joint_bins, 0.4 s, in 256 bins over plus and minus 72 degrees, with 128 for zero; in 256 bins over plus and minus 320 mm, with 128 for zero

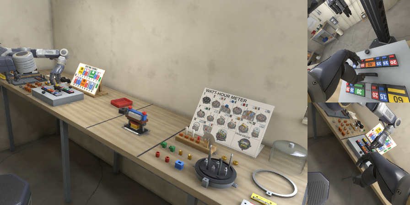R joints 0 99 -78 127 70 -79 69, 224 104 203, -1 0 -100, 48 88 -1, 38, tips 15 20 124, 24 74 125, 6 73 125, -10 40 66, -22 39 59. L joints 60 84 -85 66 117 -105 -107, 447 337 126, 0 0 -100, 48 88 0, 36, tips 15 -21 124, 24 -72 126, 6 -72 125, -10 -40 66, -21 -39 60. Torso joints 584. Base. Camera 690 -1511 658, 27 90 -34, 96 -26 9

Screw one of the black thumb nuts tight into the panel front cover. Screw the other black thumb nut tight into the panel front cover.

128 128 128 127 128 128 128 102 128 128 128 128 128 128 128 128 128 128 128 128 128 128 128 128 128 128 127 128 128 127 97 128 128 128 128 128 128 128 128 128 128 128 128 128 128 128 128 128 128 128
